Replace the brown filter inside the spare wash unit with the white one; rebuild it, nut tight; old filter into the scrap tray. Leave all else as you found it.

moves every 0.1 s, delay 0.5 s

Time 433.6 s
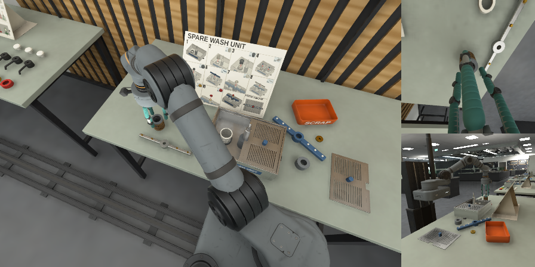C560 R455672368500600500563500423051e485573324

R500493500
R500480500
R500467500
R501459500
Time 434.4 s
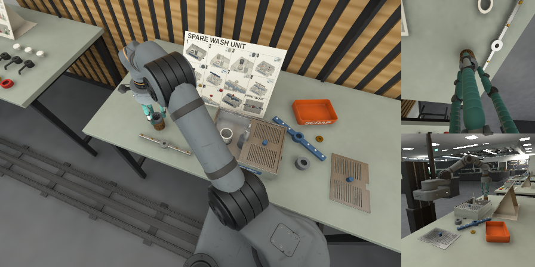C560 R455664368500600500563501422049e487569322

R552488487e528475483
R554493487
R554496486
R555498487
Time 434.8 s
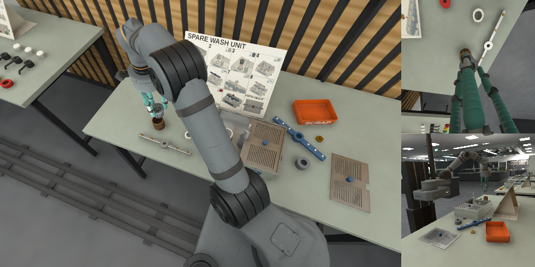C560 R465648365499600501563501423049e494558318

R555500487
R554502486
R553504486
R554507487
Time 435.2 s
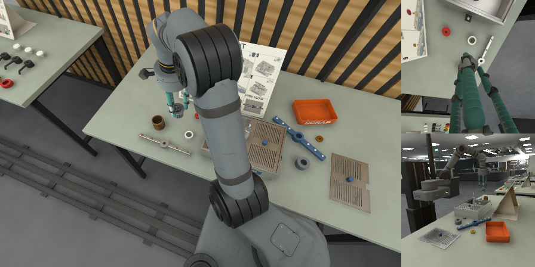C560 R486645360499600501563501423049e508547310

R551511488
R545515489
R531518492
R515521496
